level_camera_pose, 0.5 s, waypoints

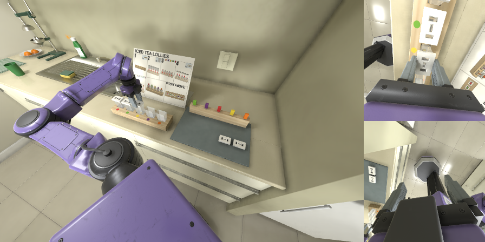R 361 244 -54, 0 100 0, 15 0 -99, 94. L -246 448 510, 2 100 -1, 37 0 93, 38. Head 46 50. Camera 563, 0 77 64, 100 0 0
R590561236500600500515500401094 L438612377502600499537500593038 E500500

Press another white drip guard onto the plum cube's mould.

L438616377502600499538500593056
